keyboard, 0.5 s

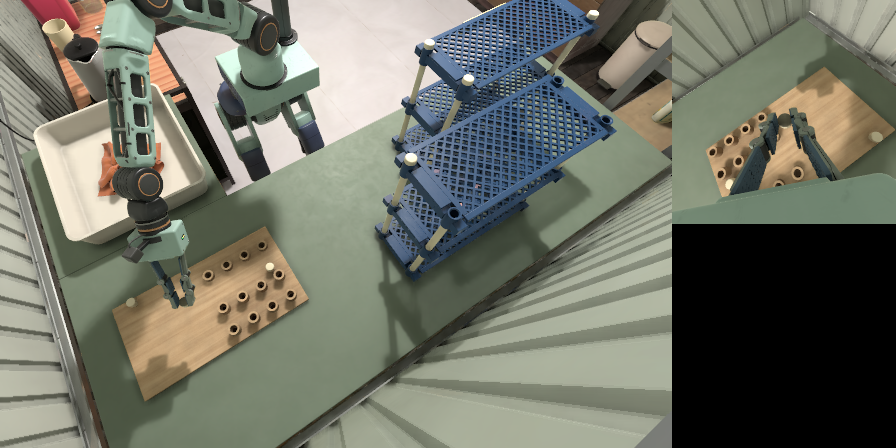R -348 783 164, 11 76 -63, -98 0 -17, 22. Base. Camera 1738, 1 91 41, 100 -1 0

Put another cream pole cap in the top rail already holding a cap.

> d106 r54 w21 q2 x22
